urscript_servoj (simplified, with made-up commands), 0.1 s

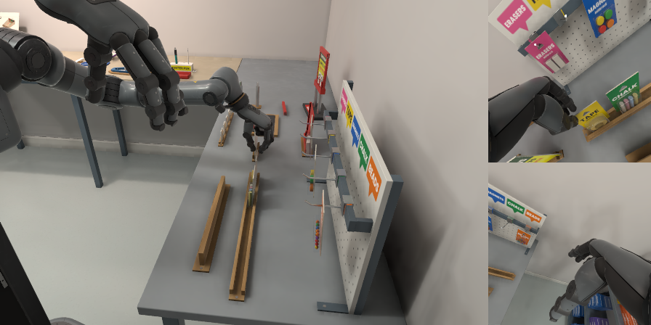R joints 96 42 -48 88 -112 102 -121, 540 22 486, 0 0 -100, 100 0 0, 96, tips 17 -13 122, 29 106 123, 6 107 125, -18 107 121. L joints -8 54 14 100 46 -64 16, 503 570 131, 0 -1 -100, -96 -28 0, 8, tips 17 -35 124, 25 -59 125, 6 -59 124, -13 -41 67. Torso joints 751. Base. Camera 809 -277 638, -32 78 -53, 92 39 1
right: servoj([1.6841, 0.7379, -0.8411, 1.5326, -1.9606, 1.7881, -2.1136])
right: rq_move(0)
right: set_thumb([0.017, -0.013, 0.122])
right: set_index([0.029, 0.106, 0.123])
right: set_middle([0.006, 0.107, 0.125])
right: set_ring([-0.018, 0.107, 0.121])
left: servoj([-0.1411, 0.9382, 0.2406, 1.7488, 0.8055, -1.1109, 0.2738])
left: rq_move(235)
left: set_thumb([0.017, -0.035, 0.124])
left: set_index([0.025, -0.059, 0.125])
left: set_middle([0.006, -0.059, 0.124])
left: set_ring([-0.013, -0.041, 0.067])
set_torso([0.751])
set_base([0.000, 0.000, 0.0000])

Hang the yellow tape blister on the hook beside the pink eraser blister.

left: servoj([-0.1460, 0.9182, 0.2265, 1.7342, 0.7862, -1.0765, 0.2678])
left: rq_move(255)
left: set_thumb([0.017, -0.040, 0.124])
left: set_index([0.024, -0.052, 0.124])
left: set_middle([0.006, -0.054, 0.124])
set_base([0.000, 0.000, 0.0001])
